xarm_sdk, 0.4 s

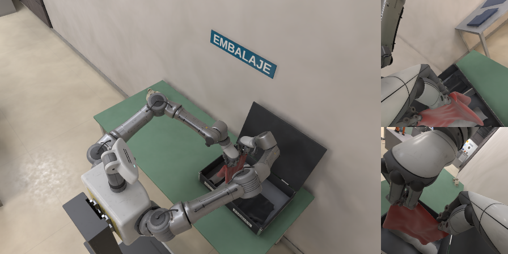R 753 -156 308, 3 0 -100, 1 100 0, 0, tips 17 42 135, 29 52 135, 8 56 136, -11 51 131. L 636 -156 307, 8 0 -100, 1 100 1, 0, tips 17 -40 136, 22 -54 135, 9 -55 137, -11 -51 132. Base. Camera -155 -620 1603, 48 47 -75, 72 -70 2
right.set_servo_cartesian([753.3, -155.7, 307.8, -179.8, 1.7, 179.6])
right.set_gripper_position(0)
right.move_thumb(17.0, 41.6, 135.2)
right.move_index(29.0, 52.3, 135.1)
right.move_middle(8.1, 56.3, 136.4)
right.move_ring(-11.3, 51.4, 131.4)
left.set_servo_cartesian([636.2, -156.3, 307.3, 179.7, 4.4, 179.6])
left.set_gripper_position(0)
left.move_thumb(16.7, -40.0, 135.5)
left.move_index(21.8, -53.9, 135.5)
left.move_middle(9.4, -55.1, 137.2)
left.move_ring(-11.4, -51.3, 131.6)
base.move(0.0, 0.0, 0.0)

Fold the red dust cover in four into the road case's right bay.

right.set_servo_cartesian([753.3, -155.4, 308.0, -179.7, 1.7, 179.6])
right.move_thumb(20.8, 73.8, 120.3)
right.move_index(20.3, 36.8, 127.8)
right.move_middle(6.0, 44.4, 130.3)
right.move_ring(-11.3, 52.0, 131.3)
left.set_servo_cartesian([636.1, -156.0, 307.4, 179.8, 4.4, 179.6])
left.move_thumb(20.7, -73.9, 121.3)
left.move_index(20.4, -36.1, 127.6)
left.move_middle(6.0, -42.4, 130.4)
left.move_ring(-11.4, -51.9, 131.5)
base.move(0.0, -107.6, 0.0)
